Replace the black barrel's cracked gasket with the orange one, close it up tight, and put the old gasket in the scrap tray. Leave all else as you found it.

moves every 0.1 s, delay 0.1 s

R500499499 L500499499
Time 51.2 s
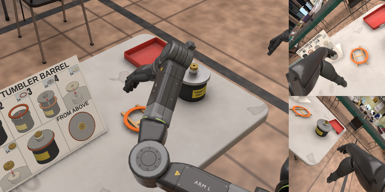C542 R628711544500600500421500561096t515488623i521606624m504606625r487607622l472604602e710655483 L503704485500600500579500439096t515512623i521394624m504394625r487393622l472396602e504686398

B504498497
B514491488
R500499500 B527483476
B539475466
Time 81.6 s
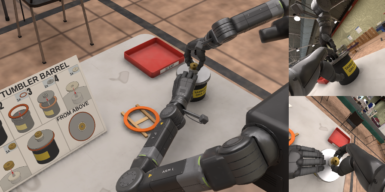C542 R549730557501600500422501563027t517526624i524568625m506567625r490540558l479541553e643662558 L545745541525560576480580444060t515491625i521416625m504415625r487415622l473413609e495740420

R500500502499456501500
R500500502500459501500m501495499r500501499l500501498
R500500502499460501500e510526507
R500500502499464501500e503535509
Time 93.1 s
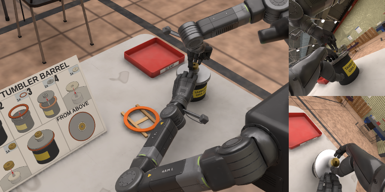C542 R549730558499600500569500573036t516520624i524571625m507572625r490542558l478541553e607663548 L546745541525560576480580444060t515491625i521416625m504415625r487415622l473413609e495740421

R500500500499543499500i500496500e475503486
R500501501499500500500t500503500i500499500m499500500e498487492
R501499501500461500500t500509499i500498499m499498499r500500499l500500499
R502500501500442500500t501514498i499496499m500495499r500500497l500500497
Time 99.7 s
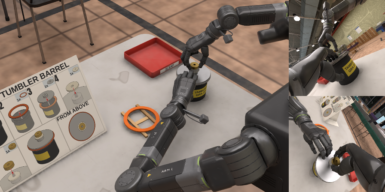C542 R549730557500600499400500502028t517526624i524568625m507569625r490542556l478541551e650675562 L546745541525560576479580443060t515491625i521416625m503415625r487415622l473413609e494740421

R500500504501540499500t500499500i500502500m500502500
R500500502500543499500t500498500i499502500m500503500
R499500501500546500500t500498500i499502500m500503500
R499500500500551500500t500497500i500503500m500501500
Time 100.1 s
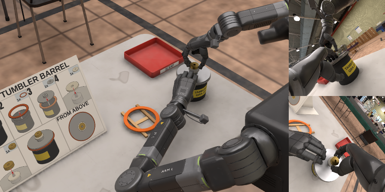C542 R549730558500600500418501557033t516523625i523571625m507572625r490542556l478541551e646668560 L546745541525560576479580443060t515491625i521416625m503415625r487415622l473413609e494740421

R499500500500556500500i500502500 Lm501527494
R499501500500560500500t500499500e447485489
R499501500500561499500r500499501l500499501
R499501500500560499500e443493483
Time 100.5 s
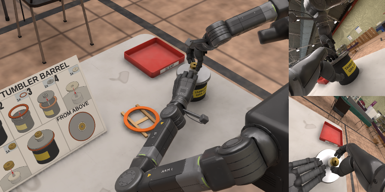C542 R549730559499600500483500598037t516520625i523573625m507572625r490542556l478541551e627663557 L546745541525560576479580443060t515491625i521416625m504415625r487415622l473413609e495740421

R499502500499560499500r500500501
R500501500499561499500t501501499e450500480 Lm501528494e497497502
R501501499499561499500t499501499i501499500m499499500r500499508l501499507e454496476
R500500499500561499500t499501500i501495500m499496501r500499509
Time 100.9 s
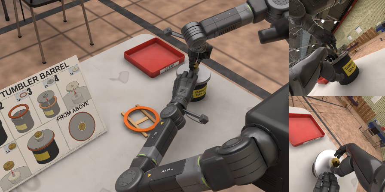C542 R549730558499600500561500580037t516521624i523573625m507572625r490541559l478540554e609662549 L546745541525560576479580444060t515491625i521415625m504415625r487415622l473413609e494740421

R500500500499558499500t499499500l501499506e466507483
R500501500499522499500i500498500m500499500e485496488 Li501511499
R500500501500478500500t500506500i499499500m500498499r501500500 Lm501528493
R501499500500448500500t501511498i499497499m500496498r500500497l500500498
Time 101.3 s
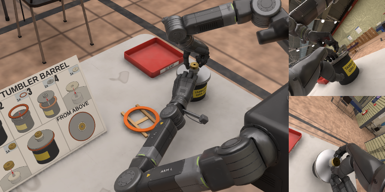C542 R548730558500600500583500556033t515521624i524569625m506569625r490540566l479539560e602661545 L545745541525560576480580444060t515491625i522415625m504415625r487415622l473413609e494740421

R502500501499441500500t501516497i499494499m500493498r500500497l501500497
R501500501499439500500i500494499r500500497
R501500502500439500500t499514497r500500497l501501497 Li499511500
R501500502500440500500m500495499e551499518
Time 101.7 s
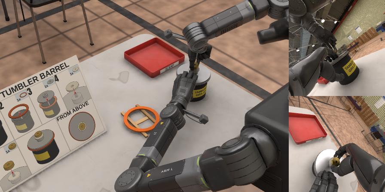C542 R548730558500600500516500599027t517524624i524566625m506567625r490540562l479539556e617657551 L545745541525560576480580443060t515491625i522415625m505415625r487415622l473413609e494740421

R501500502500439500500r500500497l500500498
R501500502499439501500r500500497l500500498e556510516 Li499512500
R501500503499439501500
R501500503500445501500t498513497m500495498r500501497l500501498
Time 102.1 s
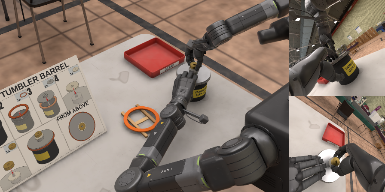C542 R548730558501600499438501578027t517525624i524566625m506567625r490540559l479540553e638660557 L546745541525560576480580443060t515491625i521415626m504415625r487415622l473413609e494740421

R501500503500451501500e536518508 Li500512499
R501500503500456501500
R500500504500458501500t497511497r500501499l500501499
R500500504499459501500
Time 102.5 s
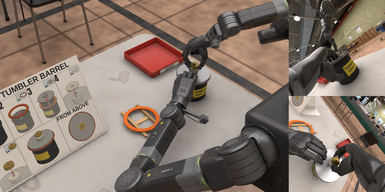C542 R549730558501600500403501525027t517525624i524567625m506567625r490541557l479541552e649667560 L546745541525560576480580443060t515491625i521416625m504415625r487415622l473413609e494740421

R500500504499464501500t497508498i499496499m500496499e505531508
R500500504499491501500t499503500i500499500m500499500e503520505
R500500504500520500500t500499500i500501500m500501500r500499500l500499501e500497499
R500500503500538500500t500499500i500501500m500501500e497485496
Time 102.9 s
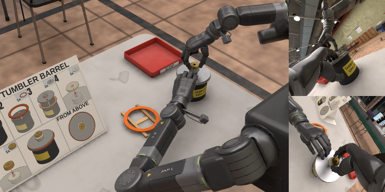C542 R549730558500600500400500509029t517524624i525568626m506568625r490542557l478541552e650673561 L546745541525560576480580443060t515491625i521416625m504415625r487415622l473413609e494740421

R500500502500544500500t500498500i499501500m500502500
R500502500500546500500t500498500i500502500m500503500
R499500500500550500500t500497500i500503500m500504500
R499500500500555500500t500498500
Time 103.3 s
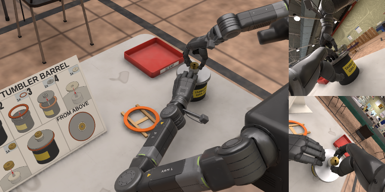C542 R549730558500600500425500566034t517522624i524571626m506571625r490541557l478540552e644667560 L546745541525560576480580443060t515491625i521416625m504415625r487415622l473413609e494740421

R499500500500558500500t499499500i500503500m500502500r500499502l500500502e450487491
R499500500500560499500r500501505
R499500500499561499500m500501500r500500505l501499505e443492484
R499501500499562499500t499500500r500500504 Li499511499
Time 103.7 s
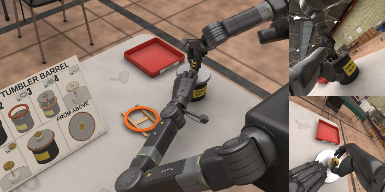C542 R549730558499600500496500600038t516520624i524574626m506573625r491541561l478540555e624663556 L546745541525560576480580443060t515491625i521416625m504415625r487415622l473413609e494740421

R500501500500562499500r500499503l501499503e449500480
R501502500499560499500e454496477 Li499511500
R500501500499561499500i500494500m500495500r499500503l500500502e458498477
R500499500499561499500
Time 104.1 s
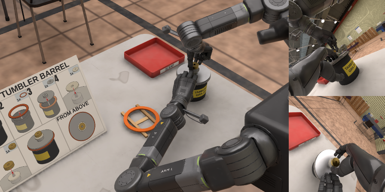C542 R549730558500600500572500570037t515520624i524573626m506572625r490540564l479539558e606662548 L546745541525560576480580444060t515491625i521416625m504415625r487415622l473413609e494740421

R500499500499536499500i500494500m500495500e478502488
R501501501500491500500t500505500i499498500m500499500e501486494
R501500501500455501500t500510499i499497499m500498499r500500499l500500499
R501501500499441500500t501514497i499495498m500495498r500500497l501500497 Lm500528493
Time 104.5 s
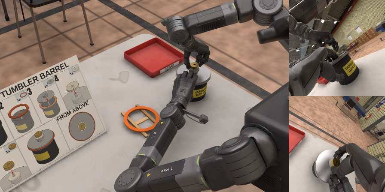C542 R549730558500600500575500566029t516523625i523567626m506568625r490540566l479539559e604659545 L546745541525560576480580444060t515491625i521415626m504415625r487415622l473413609e494740421

R501500501500439500500t501514496i499494498m500495498
R501499501500440500500t499515496i499493498m500494498r500500497
R501499502500439500500t499514497r500500497l501500498
R501499502500440500500t498514497l500500498e555504519 Li501512499
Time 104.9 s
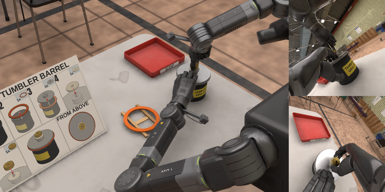C542 R548730558501600500501500600027t517525624i523566625m506567624r490540562l479539556e621657552 L546745541525560576479580444060t515491625i520415626m503415625r487415622l473413609e494740421

R501499502500439501500m500495499r500500497l500500498
R501499502500439501500i500494499r500501497l500500498e556514515
R502499503500443501500
R501499503500449501500r500501498l500501498 Lm501528493
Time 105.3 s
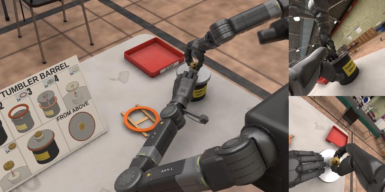C542 R548730558501600500428501569027t517525624i524566625m506567625r490541559l479539554e641662558 L546745541525560576479580443060t515491625i521416625m503415625r487415622l473413609e494740421

R501500503500455501500t497512497r500501498e527517506
R500500504500457501500t497510497i499494498m500495498l500501498
R500499504500459501500t496509498i499495499r500501499l500501499 Lm501528493
R500499504499460501500m500496499r500501499l500501499e506534509
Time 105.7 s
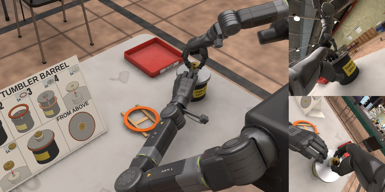C542 R549730558501600500401500515027t517525624i524566625m507567625r490542557l478541552e649669560 L546745541525560576479580443060t515491625i521416625m504415625r487415622l473413609e494740421

R500498504499471501500t497511498i499494499m499495499e501532508
R500496504499486500500m499495498r500501499 Lm501528493
R500495504t497510497i499495498
R500495504500500500500t496507498i499496498m500496498
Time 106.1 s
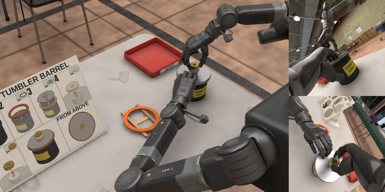C542 R549730558501600500401501489027t517525624i524567626m506568625r490543556l478541551e649677562 L546745541525560576479580443060t515491625i521416625m504415625r487415622l473413609e494740421

Rt496505499i499496499m500497499
R500496504t496507499i499495499m500496499
Rt497511497i499492498m500493497
R500500501500500500500t498512497 Li500511500
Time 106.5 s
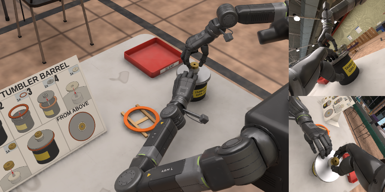C542 R549729558501600500401501489028t516525625i524568625m506568625r490543556l478541551e650676562 L546745541525560576479580443060t515491625i521416625m504415625r487415622l473413609e494740421

Rt498513497i499490498m500492498
R500500501
Rt499513497i499492498m500492498
R500500501
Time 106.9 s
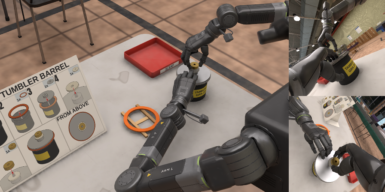C542 R549729557501600500401501489027t515525624i524566625m507567626r490543556l478541551e650677562 L546745541525560576479580443060t515491625i521416625m504415625r487415622l473413609e494740421

hold
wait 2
R500499502500516500500t500511497i499493498m499494497
R500499503500532500500t500505499i499497499m500497499
R500498504500542500500t500499500i500501500m500500501
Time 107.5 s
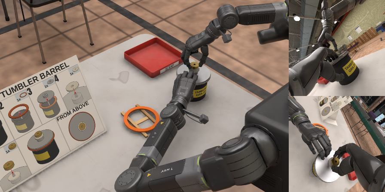C542 R549729558501600500400501509027t515525624i525566625m506568625r490543556l478541551e650674561 L546745541525560576480580443060t515491625i521416626m504415625r487415622l473413609e494740421

R500498503500544500500i500501500m500501500
R500499502500545500500t500498500i500501500m500502500 Li499511499
R500501501500549500500t500498500i500501500m500503500
R499501500500555500500t500495500i500505500m500505500
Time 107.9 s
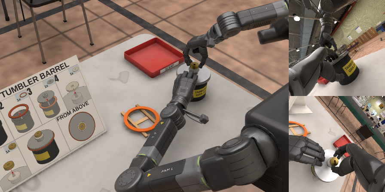C542 R549729559500600499425501566032t514522625i525569626m507570626r490543556l478541551e644667560 L546745541525560576479580443060t515491625i521416625m504415625r487415622l473413609e494740421

R499501500500559500500i499505500r500497503l501498503e449485490 Lm501527494
R498501500500560499500t501498500r500498506l501498506
R499502500500560499500t501501500i499501500r500499505e443492484
R500502499500561499500r500500503l500500502 Li500511500
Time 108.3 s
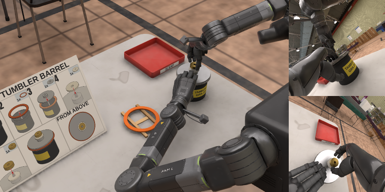C542 R549729559499600500497500600039t515519625i524574626m507574626r490541561l479539556e624663555 L546745541525560576479580444060t515491625i521416625m504415625r487415622l473413609e494740421

R501502499500561499500t500501500r500500502l500500502e451501482
R500502499499561499500r500500502e452497477
R500502500499561499500i500494500m500494500r500500504l500500503e458499477
R500502500499560499500
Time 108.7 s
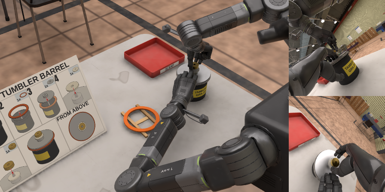C542 R549729558499600500572500569038t515520625i524572626m507573626r490541564l478539558e606662548 L546745541525560576479580443060t515491625i521416625m504415625r487415622l473413609e495740421

R500502500499535499500i500494500m500494500e479502488
R500501501499491500500t500506499i500499499m500499499 Li500511499
R501499501500455501500t500503500i500499500m500499500e520477502
R502501500500441500500t500505500 Li500511499
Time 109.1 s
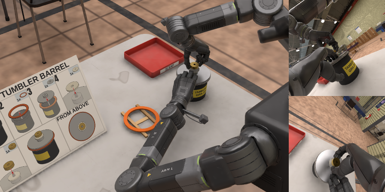C542 R549730558500600500575500566030t515522624i524567625m507568625r490540566l478539559e604660546 L546745541525560576479580444060t515491625i521415625m504415625r487415622l473413609e495740421

R501500501500439500500t500503500i500499500m500498500
R500499501500440500500t500509498i499496499m500496498r500500498l501500498
R500499502500440500500t500514496i499494498m499494497r500500497
R501499501500439500500l501500497
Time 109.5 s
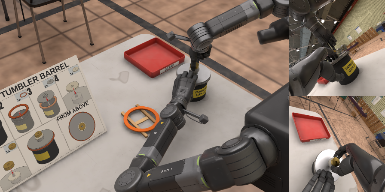C542 R549730558501600500501500600027t517524624i523566625m506566625r490541564l479539558e621657552 L546745541525560576480580443060t515491625i521415625m504415625r487415622l473413609e494740421

R501499502499440501500t499514497i499494499m500493498r500500497e557511518
R501499502499439501500r500500497l501500498 Li500512500
R501499502500443501500i499493498l500500498e548516511
R501499503500449501500t498513497r500500497l500500498 Lm500528493
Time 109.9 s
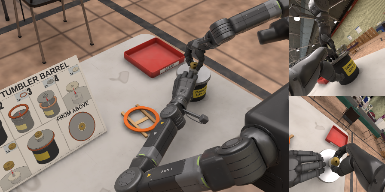C542 R549730558501600500428501569027t517525624i523566625m506566625r491540561l479539555e641662558 L546745541525560576480580443060t515491625i521415625m504415625r487415622l473413609e494740421

R501499503500454501500t497511497i500494498l500500498
R501499503499457501500t497510498m500494498r500501497l500501498
R500500503499459501500i499494499l500501498 Lm501528493
R500500504499460501500r499501498l500501498e505531508
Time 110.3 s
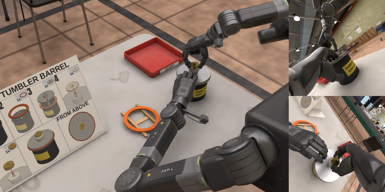C542 R549730558501600500401501515027t516525624i524566625m507567625r491541558l479540553e649669560 L546745541525560576479580443060t515491625i521415625m504415625r487415622l473413609e494740421

R500498504499471501500r499501498e502528507
R501496504t499509498i499495499l500501499e500517504
R501496504500497500500t499507499i499495499m499495499r500501499 Li499512499
Rt499506499i499496499r500502499
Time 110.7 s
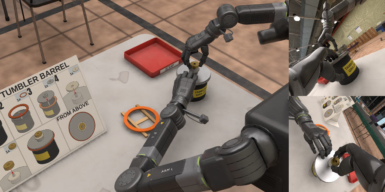C542 R549729558500600500401500489027t516525624i524566625m507567626r490542556l478541551e650677562 L546745541525560576480580443060t515491625i521416625m504415625r487415622l473413609e494740421

Rt499505499m500495499r500501500
Rt499504499i500497499m500496499
Rt500503499i500499500m500497499r500499502l501499502
Rt500504499r500499503
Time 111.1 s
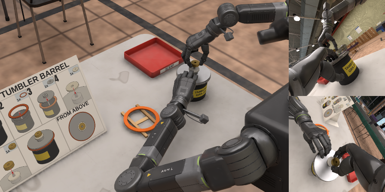C542 R549729559500600500401500489028t515523624i524565625m506567626r490542556l478541552e650677562 L546745541525560576479580443060t515491625i521416625m504415625r487415622l473413609e494740421

Rr500499503l500499503 Li500511499
R499499499t500505499i499498499
Rl500500501
Rt501506499
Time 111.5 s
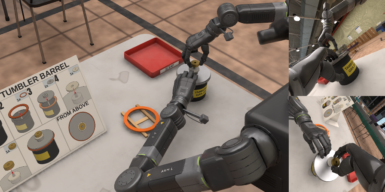C542 R549728558500600500401500489028t515523624i523565625m506567626r490541559l478540554e650676562 L546745541525560576479580443060t515491625i521416625m504415625r487415622l473413609e494740421

Rt501507499i500498499m500496498 Li500511500
Rt501509499i500497500m500495498r500501499l501501499
Rt501509498i500496499r500501498l500501498
R499499501t500510498i499495499m500494498r500501497 L499519501
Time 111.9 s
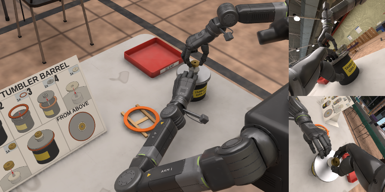C542 R549728558500600500401500489027t515524624i524565625m506566625r490542559l479541553e650676562 L546745541525560576479580443060t515491625i521416625m504415625r487415622l473413609e494740421

R499496501l500500498 L499517500
R501492500500501500500 L499512500
R506488498500503500500t501510498 L498505500
R514487495501508500500l500501499 L497498497
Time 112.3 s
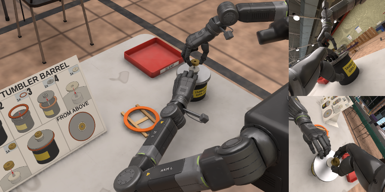C542 R549726558500600500400500491027t515524624i523565625m506566625r490543556l478541551e651675562 L546744541525561575480579442057t515491625i521419626m504418625r487415622l473413609e493738422

R526490490502515500500t501511498 L493491490
R538495485502522500500t501513497i499494498m500493497 L488485482i500504499m500520494
R546500482502527500500t501514497m500492497e542494489 L483481477495498500500i500496500m500513496
R548507482502529499500e537498489 L481481477492497500500i500491501m500499501
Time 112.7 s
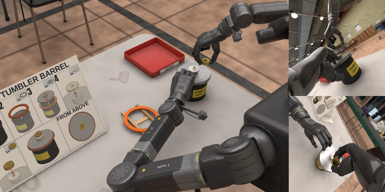C542 R563724554500600503402500518027t515524624i523565625m506566625r490543556l478542551e665672559 L541739536524565572480576438043t515491625i521425625m505440619r487415622l473413609e487730417

R543517483502528499500e529503492 L483484484488495501500i500491500m500484505
R537528486502525499500 L484489492485493501500i500494500m499481505
R530538489502522499500 L486491498483491501500m499482503
R524544491501519499500 L485493499482490501500
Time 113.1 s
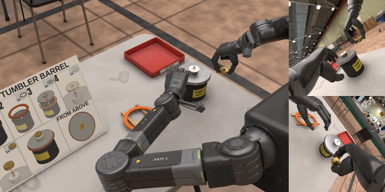C542 R578734548502600505414499551027t515524624i523565625m506566625r490543556l478542551e674676556 L534734531517577561486563424057t515491625i521416625m504421625r487415622l473413609e481712417

R517545493501514500500 L487494499482490502500m500494500
R510543495501508500500e494516506 L487494499482491502500
R505539498e491514505 L487494499483491502500
R501534498500501499500e490512505 L486493500483491501500e502462516
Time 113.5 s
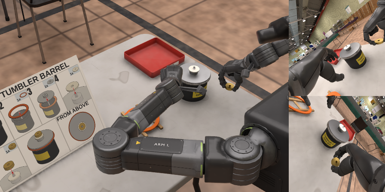C542 R583751547503600506422498562027t515524624i523565625m506566625r490543556l478542551e672683558 L529732531508590542496542410060t515491625i521416625m504415625r487415622l473413609e479696422

R500525499e491512504 L486494499482490501500
R500516499e496507503 L487492500482490502500
R501507499e498503501 L487495499482491502500
L487494500483491501500
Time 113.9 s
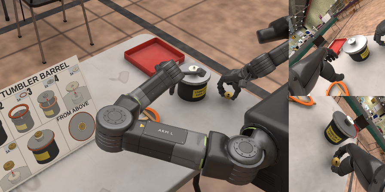C542 R583759547503600506422499563027t515524624i523565625m506566625r490543556l478542551e670686559 L523731530502598519508519402060t515491625i521416625m504415625r487415622l473413609e482683429

L487494500484491501500
L489496499485492501500
L491496499489494501500
L494497499493496501500
